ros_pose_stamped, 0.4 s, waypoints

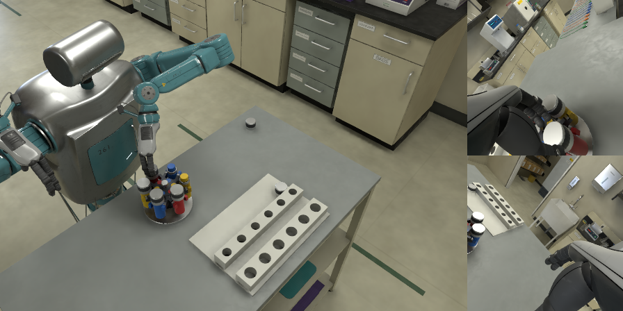R 299 -314 322, 0 0 -100, 100 -1 0, 96, tips 15 -12 123, 21 106 124, 4 106 125. L 355 -24 149, 2 1 -100, -65 76 0, 41, tips 16 -19 124, 21 -74 125, 4 -75 125. Base. Camera 1035 -568 1016, -40 59 -70, 83 56 1
right_pose: {position: {x: 0.2992, y: -0.3137, z: 0.3220}, orientation: {x: 0.711, y: 0.704, z: 0.000, w: 0.002}}
right_gripper: {position: 0.0960}
right_thumb: {thumb_x: 0.0150, thumb_y: -0.0121, thumb_z: 0.1231}
right_index: {index_x: 0.0212, index_y: 0.1057, index_z: 0.1242}
right_middle: {middle_x: 0.0040, middle_y: 0.1063, middle_z: 0.1253}
left_pose: {position: {x: 0.3550, y: -0.0240, z: 0.1489}, orientation: {x: -0.349, y: 0.937, z: 0.002, w: 0.010}}
left_gripper: {position: 0.0410}
left_thumb: {thumb_x: 0.0156, thumb_y: -0.0186, thumb_z: 0.1244}
left_index: {index_x: 0.0210, index_y: -0.0744, index_z: 0.1253}
left_middle: {middle_x: 0.0042, middle_y: -0.0747, middle_z: 0.1248}
base: {forward: 0.0000, left: 0.0000, turn_left: 0.000}

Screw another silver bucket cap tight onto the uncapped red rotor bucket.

right_pose: {position: {x: 0.2994, y: -0.3136, z: 0.3218}, orientation: {x: 0.711, y: 0.704, z: 0.000, w: 0.002}}
right_thumb: {thumb_x: 0.0150, thumb_y: -0.0120, thumb_z: 0.1231}
right_index: {index_x: 0.0212, index_y: 0.1056, index_z: 0.1243}
left_pose: {position: {x: 0.3556, y: -0.0252, z: 0.1429}, orientation: {x: -0.650, y: 0.760, z: 0.002, w: 0.011}}
left_gripper: {position: 0.0312}
left_thumb: {thumb_x: 0.0146, thumb_y: -0.0236, thumb_z: 0.1244}
left_index: {index_x: 0.0210, index_y: -0.0694, index_z: 0.1253}
left_middle: {middle_x: 0.0042, middle_y: -0.0677, middle_z: 0.1248}
